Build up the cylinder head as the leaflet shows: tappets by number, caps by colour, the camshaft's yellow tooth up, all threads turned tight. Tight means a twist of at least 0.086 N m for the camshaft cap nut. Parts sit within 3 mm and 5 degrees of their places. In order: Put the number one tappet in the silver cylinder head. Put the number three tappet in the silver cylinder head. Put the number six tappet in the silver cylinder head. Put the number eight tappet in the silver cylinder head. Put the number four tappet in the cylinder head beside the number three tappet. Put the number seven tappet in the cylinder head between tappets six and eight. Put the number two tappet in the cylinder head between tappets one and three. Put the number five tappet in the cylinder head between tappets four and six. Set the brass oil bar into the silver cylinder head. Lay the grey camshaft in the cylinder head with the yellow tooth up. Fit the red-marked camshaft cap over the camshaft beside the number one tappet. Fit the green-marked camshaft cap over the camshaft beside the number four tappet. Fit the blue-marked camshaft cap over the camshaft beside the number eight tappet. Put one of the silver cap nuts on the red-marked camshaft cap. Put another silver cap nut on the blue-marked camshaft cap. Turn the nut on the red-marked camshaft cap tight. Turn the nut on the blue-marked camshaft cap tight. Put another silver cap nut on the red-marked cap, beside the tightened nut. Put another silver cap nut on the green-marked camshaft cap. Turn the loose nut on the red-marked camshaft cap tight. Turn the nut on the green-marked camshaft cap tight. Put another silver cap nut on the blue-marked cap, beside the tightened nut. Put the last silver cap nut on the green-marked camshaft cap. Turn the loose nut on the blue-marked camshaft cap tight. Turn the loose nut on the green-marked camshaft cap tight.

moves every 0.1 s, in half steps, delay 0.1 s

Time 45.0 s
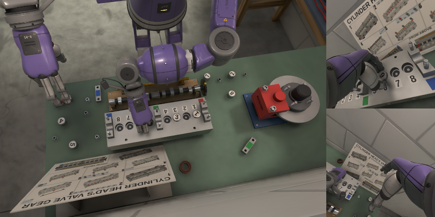C569 R442619310500600500520500402096t515488623i523606624m506606625r491540566e389586390 L483692307500600500461500592035t516478624i524428625m507428625r490459559e546638351

R494512501500502502500t500506501i500491501m500494500 L502480502500502500500r500501505
R486530501500506502500t500511501i500486501m500488500 L509448502500506500500t500501501m500499500
R478550503501510504500t500512501i501488500m500488500 L529426512500510500500t500504501i500496500m500496500
R470562502499512506500t500513500i501490500m500488500 L558426525500516500500t500504500r500500501e579458496
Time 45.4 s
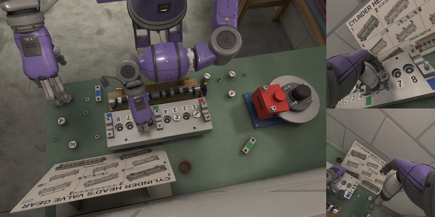C569 R440622310499600501518501402089t515494624i523596626m506600625r491540566e388588390 L483687307500600500463500593037t515479624i524427625m507427625r490460565e548636351

R468570503500512508500t500512500i500489500m500488500 L583438536502518500500
R466574503500514508500t500513500i500489500m500488500 L598452541502520500500
R464576503502514508500t500512500i500490500m501488500 L605468545502520500500
R464576503501514506500t500504500i500495500m501495500 L608478547502520500500e627486539
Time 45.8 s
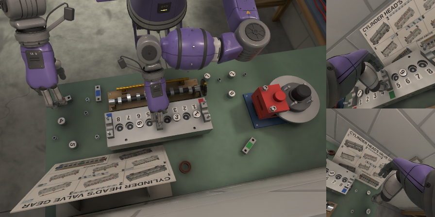C569 R434636311495600501509501400059t515509624i524582626m506584625r491540566e384597391 L498674314500600499475500597044t515483624i524424625m507424625r490460566e567629351

R466574503500514508500t500503500m500495500 L606486547502520500500e623488552
R466574505500514508500t500499500i500498500m500499500 L606492547502520500500e620492565
R466574505500514508500t500509499i499494499m500495499r500501498 L608498547502518500500e619498579
R464576503502514508500t500502500i500499500m500499500r499500500 L610506549502518500500e616500594
